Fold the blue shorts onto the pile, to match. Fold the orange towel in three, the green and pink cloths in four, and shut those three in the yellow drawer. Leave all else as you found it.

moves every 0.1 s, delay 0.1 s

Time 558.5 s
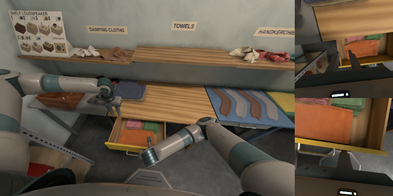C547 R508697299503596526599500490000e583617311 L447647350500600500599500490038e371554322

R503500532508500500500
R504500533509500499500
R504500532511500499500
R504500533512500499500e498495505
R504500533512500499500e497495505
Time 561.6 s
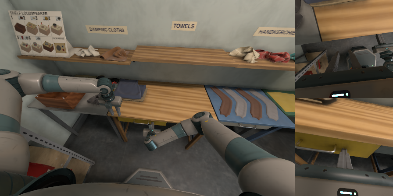C547 R514699361508556583599500490000e577613316 L447647350500600500599500490038e371554322

R501499506
R501499507501500500500
R501499508
R501499507
R501499507
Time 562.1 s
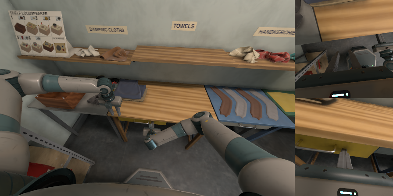C547 R514699364509555583599500490000e577613316 L447647350500600500599500490038e371554322

R501499506
R501499506501500500500
R501498506
R501498505
hold
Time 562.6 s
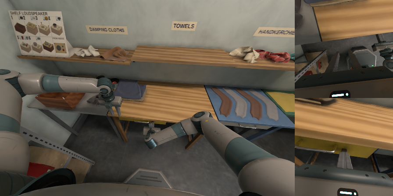C547 R514699365509555583599500490000e577612316 L447647350500600500599500490038e371554322

hold
R500497490500500500500e501499500
R499495474498500501500e503501498
R499493459497500501500e506502497
R500491452495500501515e508503496
R502488453494500501500e510502497
R504487455492500501517e512499498
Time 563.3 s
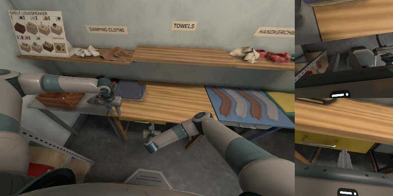C547 R514697355508558581599500490003e579613315 L447647350500600500599500490038e371554321

R506486458490500501500e514496500
R508484460489500501515e515494501
R508482463490500501500
R510481464491500500515
R511481466491500500500
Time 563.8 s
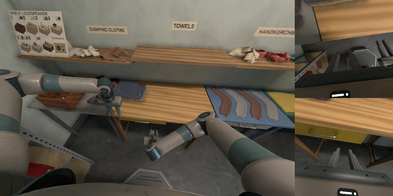C547 R516692339507568573600500490035e584612315 L447647350500600500599500490038e371554322

R512481467491500500515e515493501
R513480469492500501500e516491501
R513480471492500501515e516491501
R515479473492501501500e518491501
R515480475492501501500e518491501
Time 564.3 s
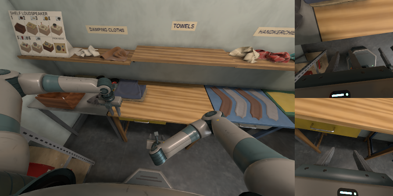C547 R520684326506576565600500491080e591609315 L447647350500600500599500490038e371554322

R511485482494500500500
R507491490
hold
hold
hold
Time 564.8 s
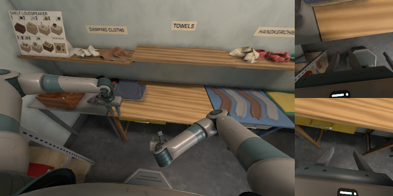C547 R524679320506581559600500491080e595607315 L447647350500600500599500490038e371554322

hold
hold
hold
hold
hold
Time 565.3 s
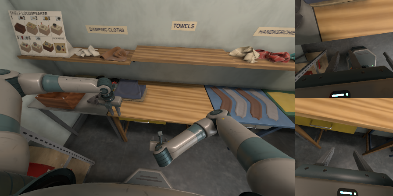C547 R524679320506581559600499490080e595607315 L447647350500600500599500490038e371554322

hold
hold
hold
hold
hold
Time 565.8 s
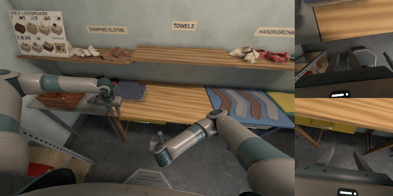C547 R524679320506581559600499490080e595607315 L447647350500600500599500490038e371554322

done
